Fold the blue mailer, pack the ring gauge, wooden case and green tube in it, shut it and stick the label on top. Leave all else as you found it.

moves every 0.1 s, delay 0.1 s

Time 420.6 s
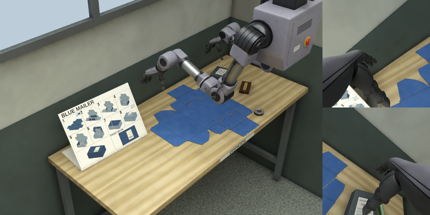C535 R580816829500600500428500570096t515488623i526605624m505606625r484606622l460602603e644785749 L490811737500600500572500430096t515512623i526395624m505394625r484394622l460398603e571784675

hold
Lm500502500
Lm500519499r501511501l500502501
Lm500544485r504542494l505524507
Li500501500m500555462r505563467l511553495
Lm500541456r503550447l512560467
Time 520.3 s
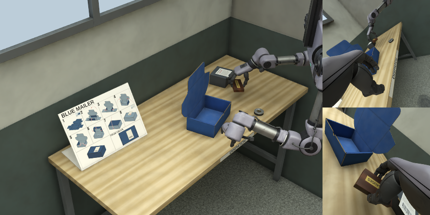C535 R609838777488599500401488494055t515512624i524581625m505582625r486583622l466576609e719788769 L583834647497597525488524404043t515483624i523424626m505424625r487423621l466423610e657801602

R470490456499482502500
R470492455499481501500
R469494455499481501500
R469497456499481501500
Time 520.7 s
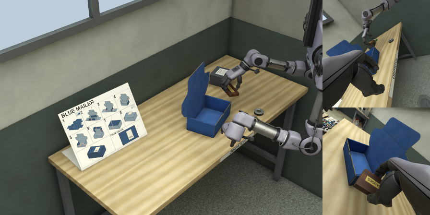C535 R594833754487599495408486464055t515512624i524581625m505582625r486583622l466576609e696802747 L583834647497597525488524404043t515483624i523424626m505424625r487423621l466423610e657801602

R470499459499481501500
R470500461499481502500
R470500461499481502500
R472501463499481501500
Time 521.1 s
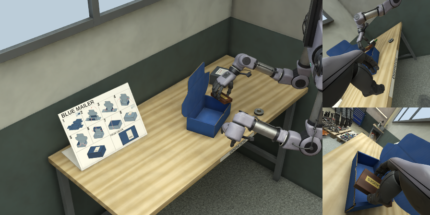C535 R582833739487599491420484442055t515512624i524581625m505582625r486583622l466576609e681804736 L583834647497597525488524404043t515483624i523424626m505424625r487423621l466423610e657801602

R471501462499481501500t503524496
R471502464499482501500
R471504464498481501500
R473508467499482501500
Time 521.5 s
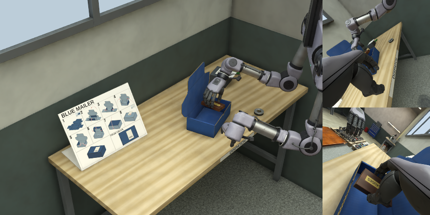C535 R567835720489598485442482420055t516512624i524581625m505582625r486583622l466576609e658799725 L583834647497597525488524404043t515483624i523424626m505424625r487423621l466423610e657801602

R483520480500489500500
R495534493501496499500
R502543500503500499500
R501543501503501499500
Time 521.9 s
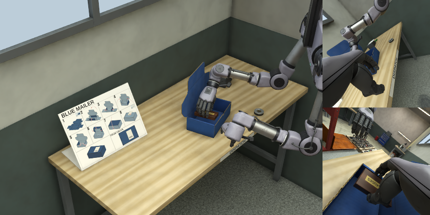C535 R561846713492598484454482413055t516512624i524581625m505582625r486583622l466576609e650795724 L583834647497597525488525404043t515483624i523424626m505424625r487423621l466423610e657801601

R499533500502501500500
R500521501502501500500
R501514501
R500509500
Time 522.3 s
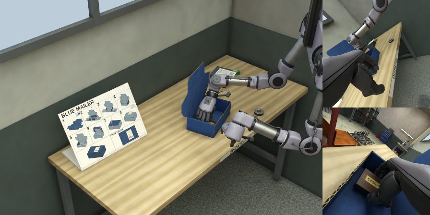C535 R562859713493599487453486413055t516512624i524581625m505582625r486583622l466576609e648795724 L583834647497597525488525404043t515483624i523424626m505424625r487423621l466423610e657801601

hold
hold
hold
Rt500518498i499490499m500494499
R500500501t500506500i500497500m500498500r500499500
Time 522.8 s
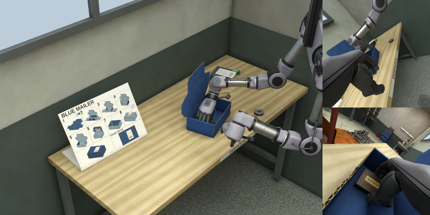C535 R561861713493599488453486413055t516512624i524582625m505582625r486583622l466576609e648794724 L583834647497597525488525404043t515483624i523424626m505424625r487423621l466423610e657801601

R501498501t500499500i500501500m500501500r500501500
R501495502l500501500
R501483502i500501500m500501500r500501500l500502500
R501470502t500499500i500501500m500501500r500502500
R502457502t500497500i500503500m500503500r500504500l499506500
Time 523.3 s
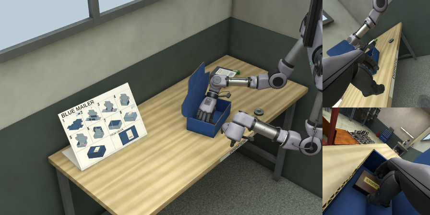C535 R562857714493599488453486413057t516511624i524583626m505583625r486583622l466576609e649795724 L583834647497597525488525404043t515483624i523424626m505424625r487423621l466423610e657801601

R503450505t500494500i501506500m500506500r499506500l498511500
R507451514500503499500t499495500i500504500m500504500r500504500l498507500
R514459524500506499500t499497500r500501500
R523473534500512499500l500501500
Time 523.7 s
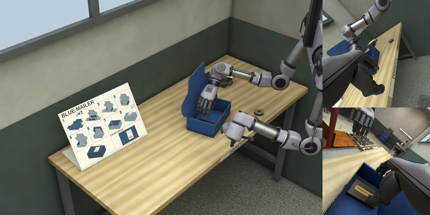C535 R564835718492599488450486414068t515505624i524588626m505588625r485589622l464586610e655797725 L583834647497597525488525404043t515483624i523424626m505424625r487423621l466423610e657801601

R528484540500516499500l500501500
R530490544500519499500
R528493543500520499500l500501500
R527495542500520499500
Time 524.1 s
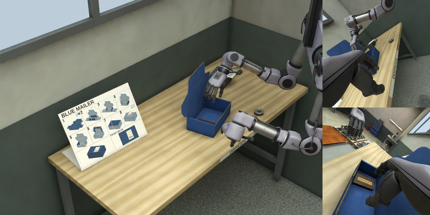C535 R576828735491599490431487429068t515505624i524588626m505588625r486588622l464587610e672802738 L583834647497597525488525404043t515483624i523424626m505424625r487423621l466423610e657801601

R527497540501519500500
R526497540501519500500
R525497538500519499500
R524498539500519499500
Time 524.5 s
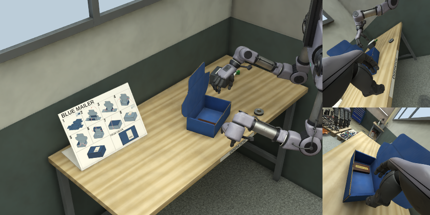C535 R587826750489599494415487449068t515505624i524588626m505588625r486588622l463588609e687802749 L583834647497597525488525404043t515483624i523424626m505424625r487423621l466423610e657801601

R524499539500519499500
R523499539501520499500
R520499537501519500500
R514500538500519500500
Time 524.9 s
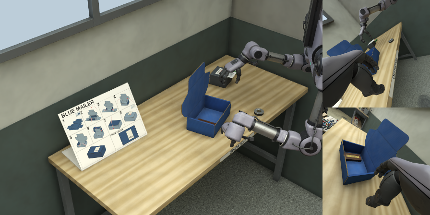C535 R597826767489599497404489476068t515505624i524588626m505588625r486588622l463588609e705794767 L583834647497597525488525404043t515483624i523424626m505424625r487423621l466423610e657801601

R510501541500519500500
R503501543500519499500
R498502544500519499500
R492502546501520499500
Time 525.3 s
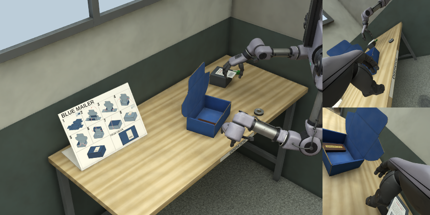C535 R602826787490599500401490507068t515505624i524588626m505588625r486588622l463588609e712781783 L583834647497597525488525404043t515483624i523424626m505424625r487423621l466423610e657801601

R489502548501520499500
R488503547500520500500
R487503547500520500500
R488503544500519499500
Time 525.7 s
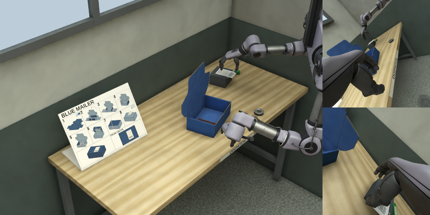C535 R598827808491600503407490536068t515505624i524588626m505588625r486588622l463588609e705781786 L583834647497597525488525404043t515483624i523424626m505424625r487423621l466423610e657801601

R490503541501519499500
R494504538501520499500
R498505535500520499500
R504505531500520499500
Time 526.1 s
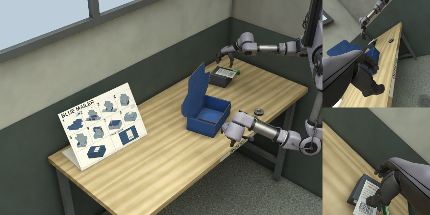C535 R595828824493600505419491558068t515505624i524588626m505588625r486588622l463588609e698783786 L583834647497597525488525404043t515483624i523424626m505424625r487423621l466423610e657801601

R508506527500520500500
R510508523500519500500
R510509522500519499500
R509510522500520499500
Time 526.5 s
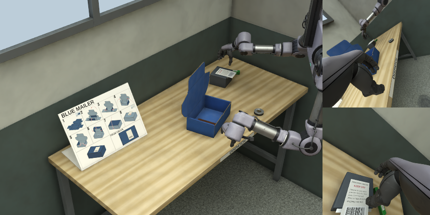C535 R599831837495600506442492581068t515505624i524588626m505588625r486588622l463588609e692784785 L583834647497597525488525404043t515483624i523424626m505424625r487423621l466423610e657801601

R509511521500520499500
R509512520500519499500
R510513521500519500500
R509513520500519500500
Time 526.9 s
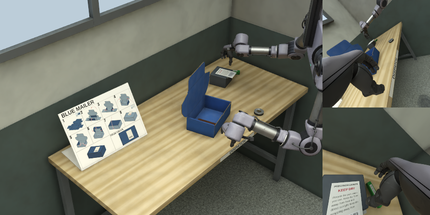C535 R603835847498600506468493595068t515505624i524588626m505588625r486588622l463588609e685786783 L583834647497597525488525404043t515483624i523424626m505424625r487423621l466423610e657801601

R509513520500520500500
R508513519499520500500
R508513518499518499500
R507512516500516499500
